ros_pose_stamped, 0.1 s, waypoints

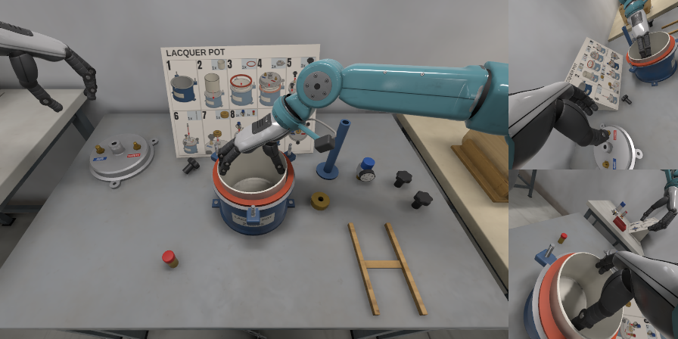R 497 -1 898, 0 0 -100, 0 100 0, 96, tips 14 -11 122, 21 114 119, 5 108 122. L 562 342 1034, 0 0 -100, -70 71 0, 43, tips 15 -18 125, 21 -76 126, 4 -76 125. Base. Head 0 50. Camera 177 0 1282, 64 0 -77, 0 -100 0
right_pose: {position: {x: 0.4966, y: -0.0008, z: 0.8983}, orientation: {x: -0.002, y: -1.000, z: -0.002, w: 0.001}}
right_gripper: {position: 0.0960}
right_thumb: {thumb_x: 0.0139, thumb_y: -0.0109, thumb_z: 0.1217}
right_index: {index_x: 0.0210, index_y: 0.1139, index_z: 0.1195}
right_middle: {middle_x: 0.0046, middle_y: 0.1080, middle_z: 0.1221}
left_pose: {position: {x: 0.5617, y: 0.3425, z: 1.0342}, orientation: {x: 0.381, y: -0.925, z: -0.001, w: 0.002}}
left_gripper: {position: 0.0425}
left_thumb: {thumb_x: 0.0154, thumb_y: -0.0181, thumb_z: 0.1245}
left_index: {index_x: 0.0212, index_y: -0.0756, index_z: 0.1259}
left_middle: {middle_x: 0.0044, middle_y: -0.0757, middle_z: 0.1252}
base: {forward: 0.0000, left: 0.0000, turn_left: 0.000}
head: {pan: -0.002, tilt: 0.872}

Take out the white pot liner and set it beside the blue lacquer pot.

right_pose: {position: {x: 0.4951, y: -0.0033, z: 0.9066}, orientation: {x: -0.002, y: -1.000, z: -0.001, w: 0.001}}
right_thumb: {thumb_x: 0.0139, thumb_y: -0.0438, thumb_z: 0.1008}
right_index: {index_x: 0.0210, index_y: 0.1169, index_z: 0.1177}
right_middle: {middle_x: 0.0025, middle_y: 0.1342, middle_z: 0.1104}
left_pose: {position: {x: 0.5615, y: 0.3419, z: 1.0347}, orientation: {x: 0.386, y: -0.923, z: 0.001, w: -0.001}}
left_gripper: {position: 0.0429}
left_thumb: {thumb_x: 0.0153, thumb_y: -0.0180, thumb_z: 0.1241}
left_middle: {middle_x: 0.0044, middle_y: -0.0762, middle_z: 0.1254}
base: {forward: -0.0003, left: 0.0000, turn_left: 0.000}
head: {pan: -0.002, tilt: 0.890}
